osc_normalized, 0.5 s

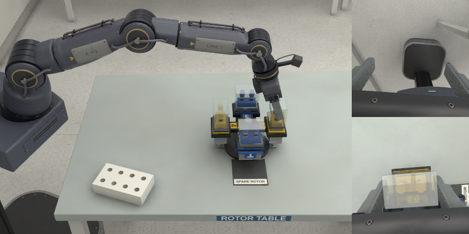R 350 -844 154, 13 -29 -95, -91 -42 0, 71. L 434 185 362, 0 0 -100, 0 -100 0, 110. Base. Camera -719 -1106 1015, 67 38 -64, 45 -89 -5

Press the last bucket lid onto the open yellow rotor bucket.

[-0.003, 0.000, -0.018, 0.000, 0.000, 0.000, -0.09, 0.000, 0.000, 0.000, 0.000, 0.000, 0.000, -1.00, 0.000, 0.000, 0.000]
